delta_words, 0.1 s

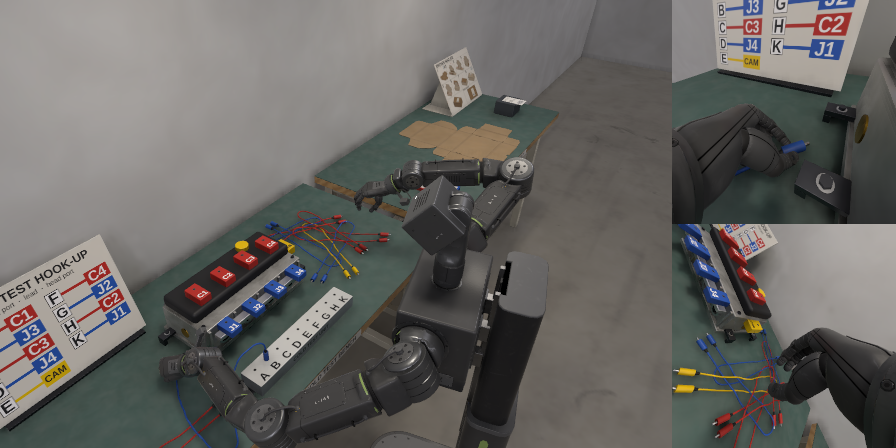R 102 900 1361, -24 95 22, -96 -26 7, 25, tips 12 20 104, 18 58 106, 3 58 106, -10 59 102, -23 60 92. L -436 1128 917, -12 79 60, 98 0 19, 2, tips 15 -28 103, 14 -49 104, 5 -36 55, -8 -34 50, -17 -34 45. Base. Camera 1137, 0 58 82, 100 -1 0

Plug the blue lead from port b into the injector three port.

R right 0 open 1t500500501i500500500m500500500r500499500l500500500 L left 1 up 9 tipaway 0 close 2t500484494i502516493m500499498r500500499l500500499 B500500500
